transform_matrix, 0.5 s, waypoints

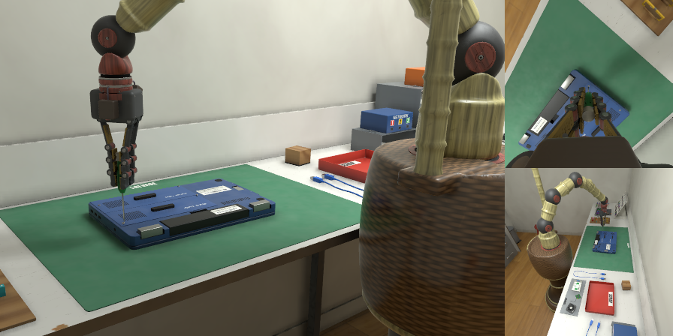R 468 518 134, 0 -1 -100, 78 63 -1, 13. Base. Camera -498 965 448, 74 -61 -27, -63 -78 2
matrix: -0.630 0.776 -0.004 0.468 0.776 0.630 -0.007 0.518 -0.003 -0.008 -1.000 0.134; gripper: 0.013
base: 0.000 0.000 0.000

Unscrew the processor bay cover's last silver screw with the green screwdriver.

matrix: -0.803 0.595 -0.004 0.467 0.595 0.803 -0.004 0.517 0.000 -0.006 -1.000 0.129; gripper: 0.000
